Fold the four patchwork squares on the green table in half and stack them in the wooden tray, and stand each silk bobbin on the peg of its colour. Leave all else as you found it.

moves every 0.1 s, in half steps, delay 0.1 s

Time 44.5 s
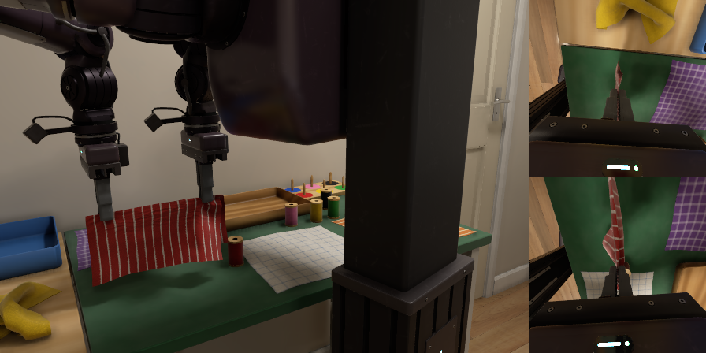C515 R471558435500600500450500587002e505461494 L432559412500600500450500587002e401470349

hold
hold
hold
R498494517 L498492517
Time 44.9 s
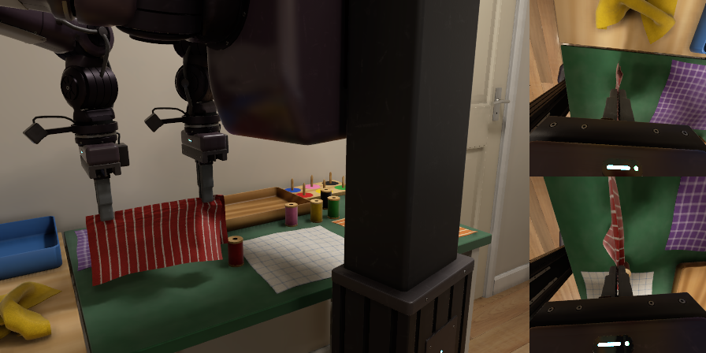C515 R471558435500600500450500587002e505461494 L433559412500600500450500587002e401470349

R493490537504500502500 L493488537501502503500e493480537
R491486554505502503500 L488484555504502504500e495472547
R490484564507500504500 L488480565507500504500e498472548
R491482567507500504500 L488480568507500504500
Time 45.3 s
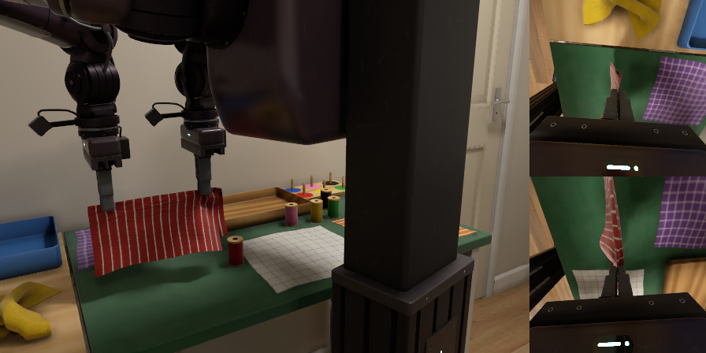C515 R469556446498600503450496587002e510458498 L430556423498600503451497587002e400465358

R491484567507500504500 L490484569506500505500e499478555
R492488570507500504500 L492488570506500505500e505470563
R495492573507500504500 L494492571507500504500e506476559
R500496572507500504500 L497494572507500504500
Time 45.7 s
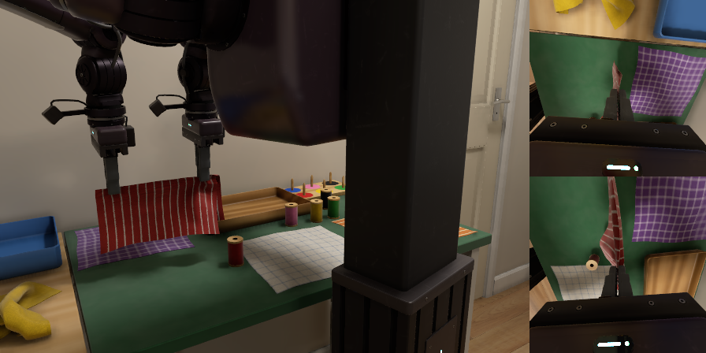C515 R466553461496600508450491586002e518455502 L427553438495600508451491587002e401459371

R505498572507500504500 L503498571507500504500
R512498571509500504500 L510498570506500505500
R516498571509500504500e542492519 L516498571508500506500
R522500569507500504500e545492518 L522500569509500504500
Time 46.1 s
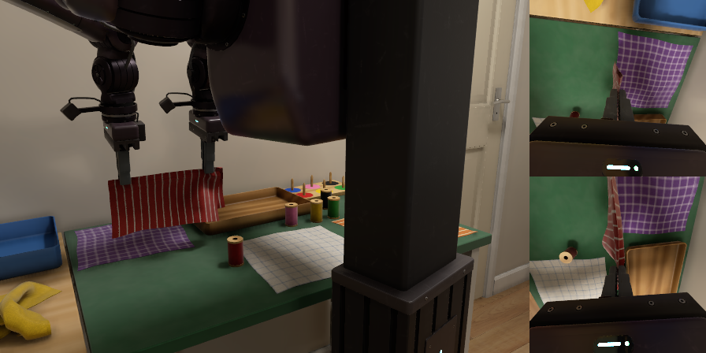C515 R468553477493599513451485586002e527454507 L429553454492599513451485586002e403459384

R527500567507500504500e548496520 L527498567507500504500
R530498566507500504500e551498519 L530498566507500504500
R530498566507500504500e552500517 L530498566506500505500
R531500564505500503500e551502514 L529498563506500505500
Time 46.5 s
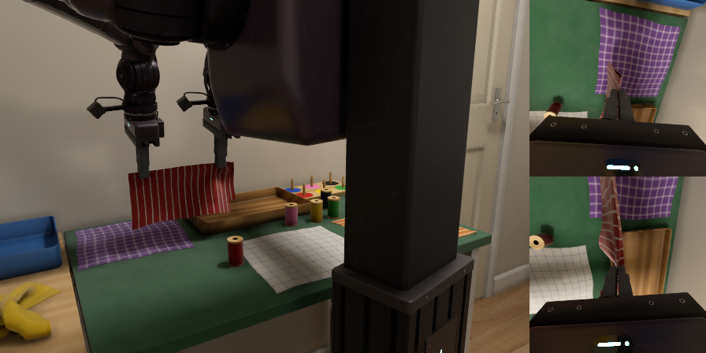C515 R474553492490598518451479585002e539453511 L434553469490598517452480585002e407459398

R531500564505502503500 L531498563505500503500
R531498564507502504500 L531500563505500503500
R529498563507500504500 L529500563507500504500
R529498563505500503500 L529498563507500504500
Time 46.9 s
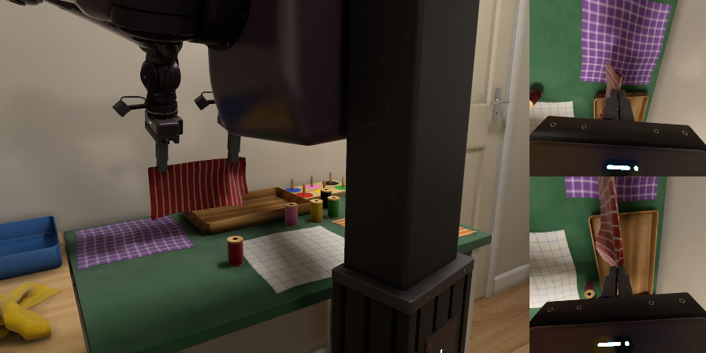C515 R480553506488597522452475584002e551454514 L441553484487597521452475584002e414460410

R528498565505500503500 L530498562505500503500
R531500564505500503500e553520506 L530500562505500503500
R531500563507500504500e551524505 L531500563505500503500
R532500561 L532500561505500503500
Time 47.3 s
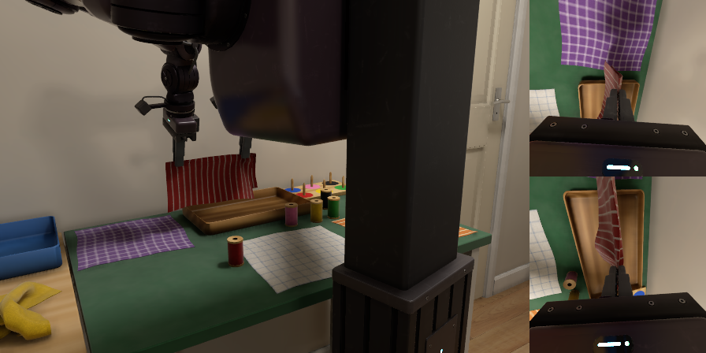C515 R487553521486596525453471583002e563457515 L447554499485596524453472583002e423462421

R533500559505500503500e545522500 L533502559505500503500
R533502559505500503500e549534500 L533504559505500503500
R532502561505500503500e541530498 L532504561505500503500
R530504562e531512495 L530506562505500503500
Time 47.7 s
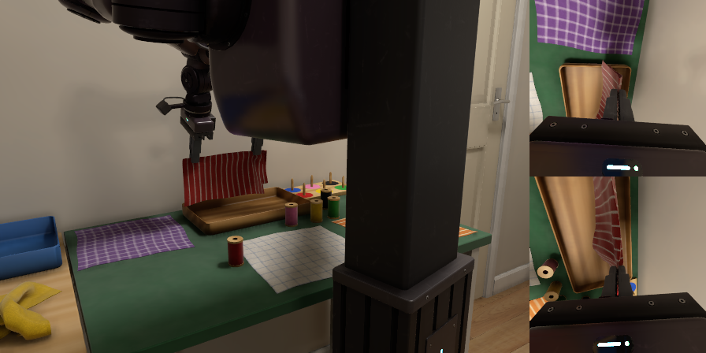C515 R494554535484595528453467582002e575463514 L455555513484595527453468582002e434465431

R524510559504500502500 L524510559
R516526553 L517526551
R509542540e497532505 L509542540
R503542526e495534506 L503542526
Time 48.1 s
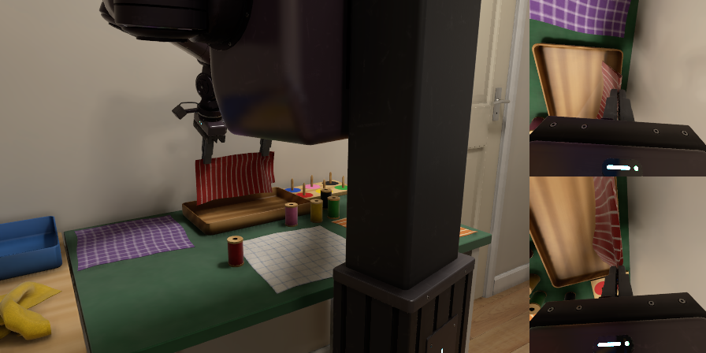C515 R498560547483594529453466582002e577467514 L459561525483594528453467582002e447472438

R500530513e491518504 L501530512
R501512503e492504503 L499512502
Re495502502
L500496496502500501500
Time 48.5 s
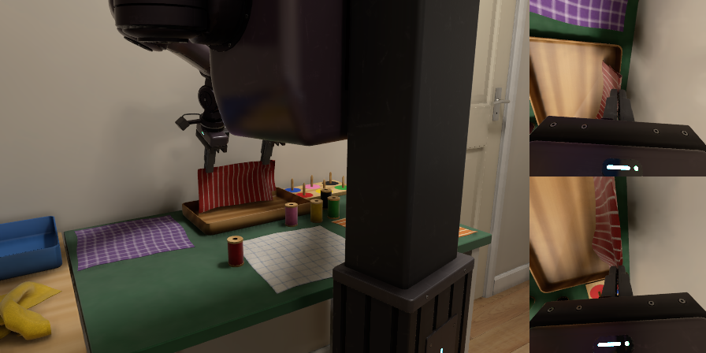C515 R498564550483594530453466581002e577469515 L459565527483594529453467582002e450475439

hold
L500500496
hold
R499498497
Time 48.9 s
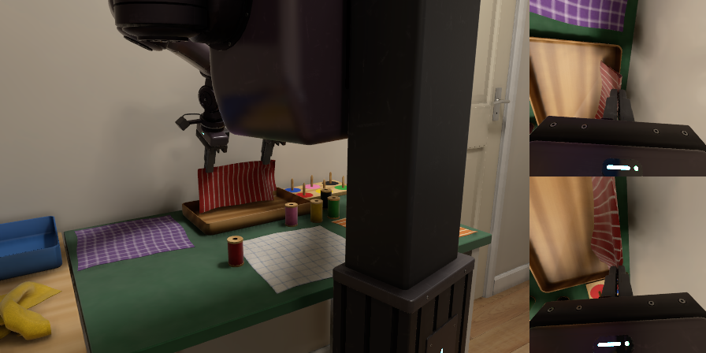C515 R498565550483594530453466582002e577469515 L459565527483594529453466582002e450475439

hold
L499496493
L497498492
L497498492
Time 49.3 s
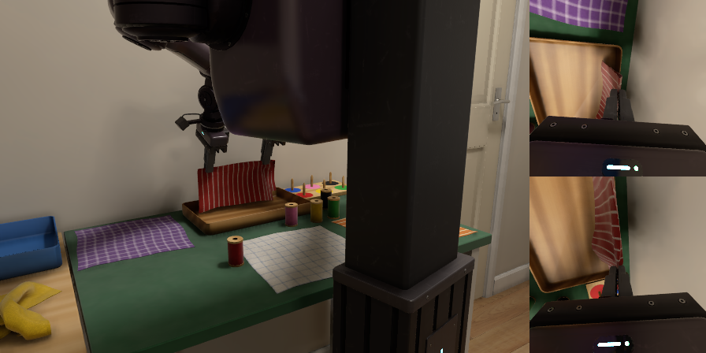C515 R498565550483594530453466582002e577469515 L459565527483594529453466582002e449475439

L498498495
hold
hold
hold
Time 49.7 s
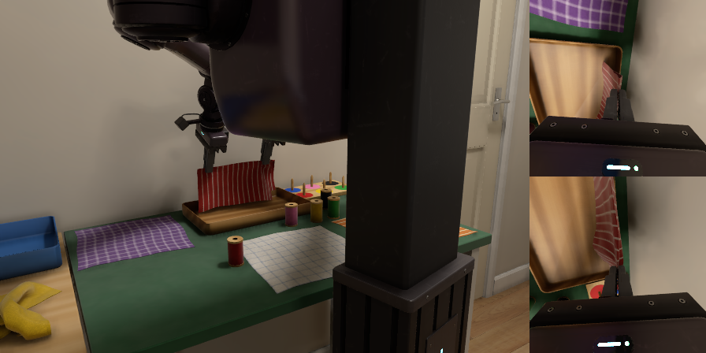C515 R498565550483594530453466582002e577469515 L459565527483594529453466582002e449475439

hold
hold
hold
hold
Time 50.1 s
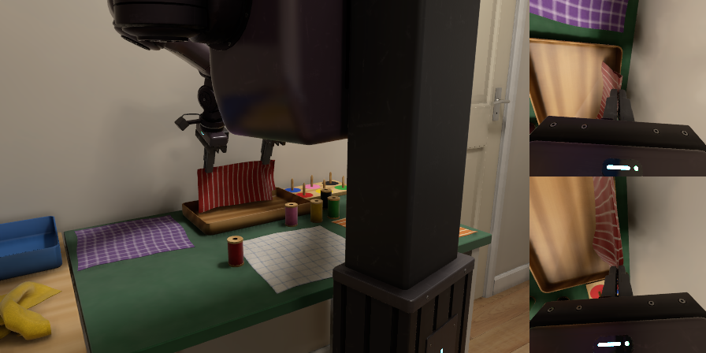C515 R498565550483594530453466582002e577469515 L459565527483594529453466582002e449475439

R496502503 L495500502
R492506507 L490504506
R493512505 L491512504502500501500
R496516500 L496516500
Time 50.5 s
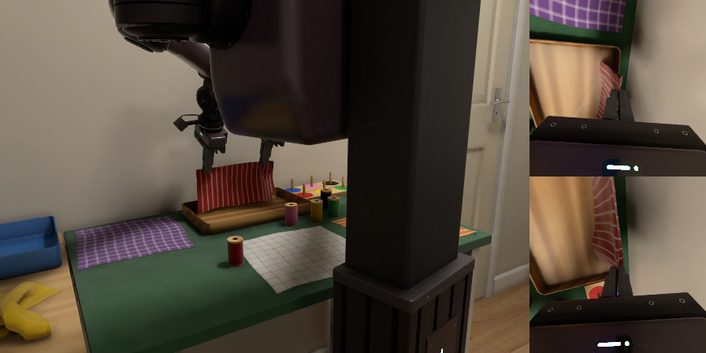C515 R497566551483594529453466582002e575470515 L457567528483594529453466582002e450477439

R503516490 L504516488
R510512480 L509512478
R513510473 L512510472
R513512473 L513512473e483516494
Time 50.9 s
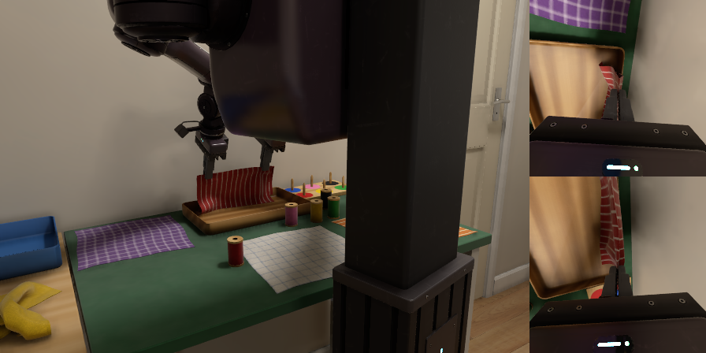C515 R498570548483594530453466581002e576471515 L459570525483594530453466582002e448477438

R512514475e507508499 L512514475e488520496
R513516478e502502501 L512516477
R511516479e503500499 L509516478
R512522477e503510499 L512522475
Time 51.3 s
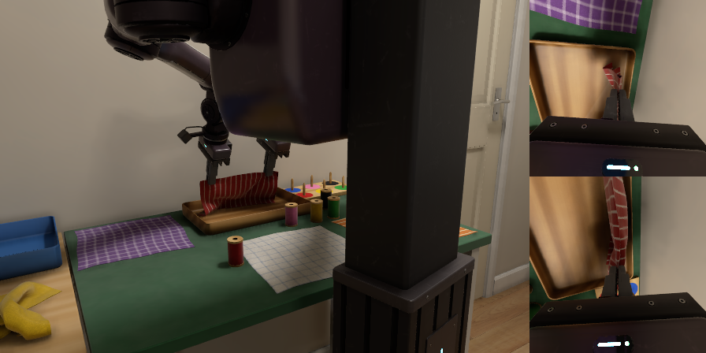C515 R501574543483594530453466582002e578473515 L462574521483594530453466582002e445480437

R510516480e503508499 L510518476
R511516479 L509518478
R511518479 L511518479
R511520479e509522496 L511520479
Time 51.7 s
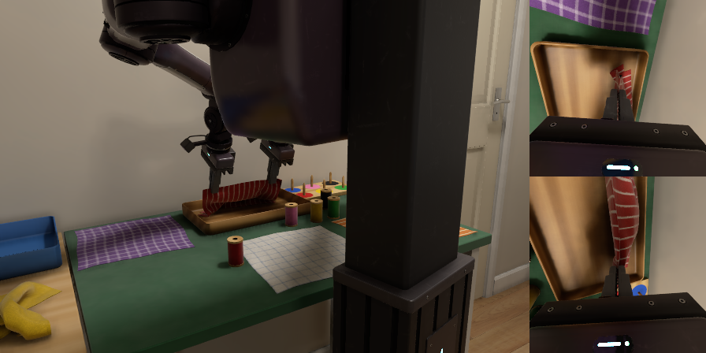C515 R503578539483594530453466582002e579474514 L464578516483594530453466582002e443482436

R510518480 L509518478
R512518479 L511518479
R511518479 L511520479
R511518479 L508518479
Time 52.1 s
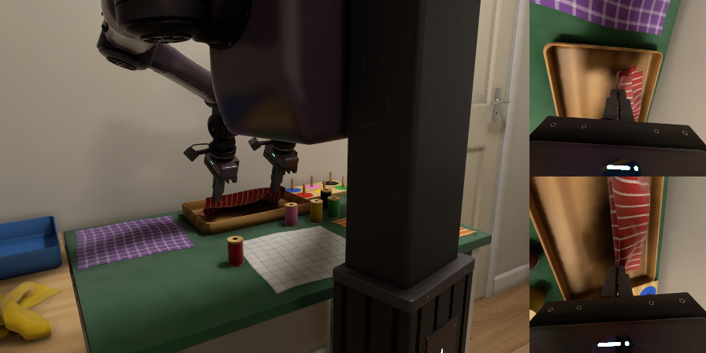C515 R506583535483594530453466582002e582478514 L466583512483594530453466582002e442484436

R510518480 L508518479
R510518480 L511520479
R512518479 L512520477
R512518479 L512516477
